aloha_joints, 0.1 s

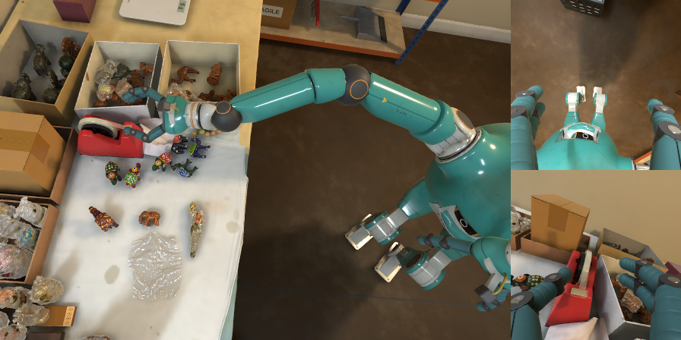R joints -27 134 28 47 -126 25 -23, 709 -767 150, 66 -71 -24, -60 -69 40, 59, tips 0 -39 145, 12 37 147, -12 37 147. L joints 160 35 -68 75 -60 112 -5, 437 -56 241, 0 0 -100, 0 -100 0, 126, tips 0 75 145, 12 -74 147, -12 -74 147. Torso joints 203. Camera 830 -296 825, -35 -24 -91, -75 65 12
[2.798, 0.609, -1.190, 1.317, -1.046, 1.953, -0.092, 1.00, 0.000, 0.075, 0.145, 0.012, -0.074, 0.147, -0.012, -0.074, 0.147, -0.474, 2.339, 0.495, 0.813, -2.197, 0.430, -0.398, 0.47, 0.000, -0.039, 0.145, 0.012, 0.037, 0.147, -0.012, 0.037, 0.147, 0.203]

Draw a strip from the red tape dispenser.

[2.809, 0.598, -1.148, 1.314, -1.064, 1.987, -0.066, 1.00, 0.000, 0.075, 0.145, 0.012, -0.074, 0.147, -0.012, -0.074, 0.147, -0.342, 2.307, 0.473, 0.840, -2.150, 0.463, -0.516, 0.48, 0.000, -0.039, 0.145, 0.012, 0.038, 0.147, -0.012, 0.038, 0.147, 0.182]
